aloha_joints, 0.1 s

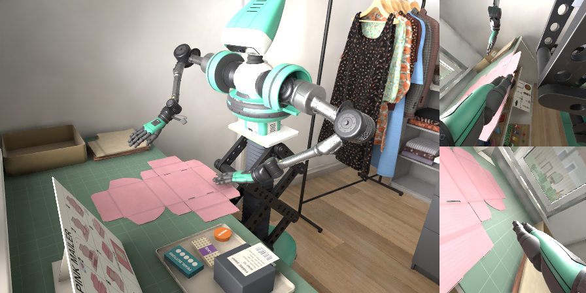R joints -23 103 -9 136 4 -42 80, 406 -297 820, 21 -19 -96, 95 28 15, 29, tips 55 104 74, 26 143 97, 5 153 102, -18 144 97, -40 123 85. L joints 26 87 -85 136 -47 -7 81, 214 141 736, 12 -23 -97, -43 86 -26, 28, tips 55 -104 74, 27 -143 97, 4 -151 106, -17 -145 97, -39 -121 88. Torso joints 239. Base. Camera 942 1075 1440, -52 -76 -39, -83 55 3
[0.455, 1.518, -1.492, 2.377, -0.828, -0.118, 1.417, 0.29, 0.055, -0.104, 0.074, 0.027, -0.143, 0.097, 0.004, -0.151, 0.106, -0.017, -0.145, 0.097, -0.039, -0.121, 0.088, -0.396, 1.793, -0.165, 2.379, 0.061, -0.740, 1.400, 0.31, 0.055, 0.104, 0.074, 0.026, 0.143, 0.097, 0.005, 0.153, 0.102, -0.018, 0.144, 0.097, -0.040, 0.123, 0.085, 0.239, 0.000, 0.000, 0.000]

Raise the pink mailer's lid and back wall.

[0.455, 1.519, -1.491, 2.378, -0.830, -0.118, 1.418, 0.29, 0.055, -0.104, 0.074, 0.027, -0.143, 0.096, 0.004, -0.154, 0.101, -0.017, -0.144, 0.098, -0.040, -0.123, 0.085, -0.360, 1.609, -0.092, 2.344, 0.269, -0.830, 1.059, 0.31, 0.055, 0.104, 0.074, 0.026, 0.143, 0.097, 0.005, 0.153, 0.102, -0.018, 0.144, 0.098, -0.040, 0.123, 0.085, 0.239, 0.000, 0.000, 0.000]
